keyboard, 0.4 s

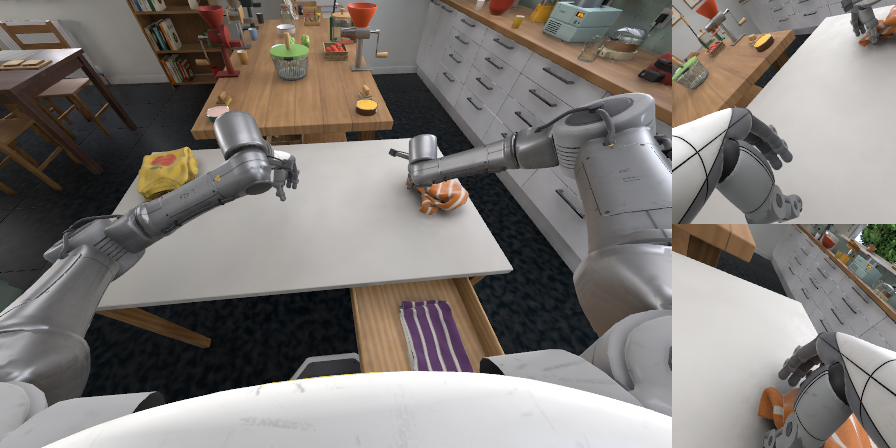R 294 587 659, 1 100 3, 53 -3 85, 63, tips 12 11 134, 25 90 135, 7 91 135, -11 91 131. L -137 450 457, -2 100 -8, -26 -9 -96, 40, tips 14 -23 134, 25 -78 135, 7 -79 135, -11 -79 132. Base. Camera 1414, 0 80 60, 100 0 0

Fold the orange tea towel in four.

R> f6 w1 L> x1
